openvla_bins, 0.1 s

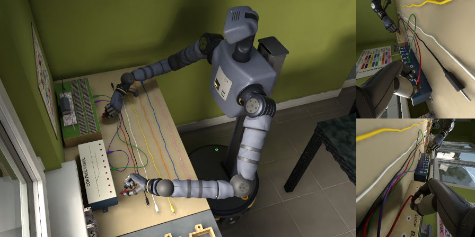R -379 -17 1793, -79 57 21, 32 68 -66, 0, tips 14 36 124, 16 57 126, 7 45 64, -10 43 57, -22 42 51. L -232 320 1511, -80 55 23, 32 72 -62, 0, tips 14 -35 124, 16 -57 125, 6 -45 63, -10 -43 57, -22 -41 51. Base. Camera 1413, 5 -65 -76

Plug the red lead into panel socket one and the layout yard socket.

126 128 127 128 128 128 2 128 128 128 128 128 128 128 128 128 128 128 128 128 128 128 125 129 128 128 128 128 0 128 128 128 128 128 128 128 128 128 128 128 128 128 128 128 128 128 128
